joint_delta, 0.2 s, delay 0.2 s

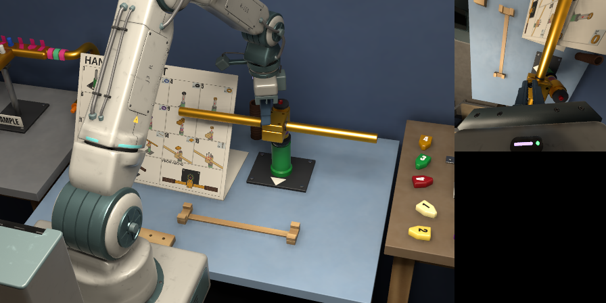R joints 7 36 -9 99 7 46 51, 575 -120 1003, 0 0 -100, 94 34 0, 8. Torso joints 606. Base. Camera -553 -461 1860, 73 28 -63, 31 -95 -6

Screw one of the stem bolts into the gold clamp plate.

R402516364501613514953492 B500500500
